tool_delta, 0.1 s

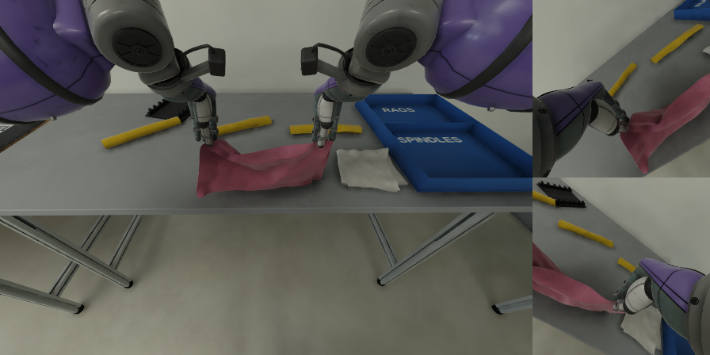R 111 226 336, 0 100 -5, -2 5 100, 0, tips 14 35 126, 22 48 125, 4 48 126, -13 47 122. L -117 227 338, 0 100 -5, -3 -5 -100, 0, tips 15 -38 125, 22 -49 125, 4 -48 125, -12 -47 121. Base. Head 0 46. Camera 1238, 0 72 70, 100 0 0

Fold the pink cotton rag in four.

R499489489501500500501t502514496i499495498m501496498r500501500 L499511489498500500500t502486495i498509497m500502499r500500500 B500500500 E500499
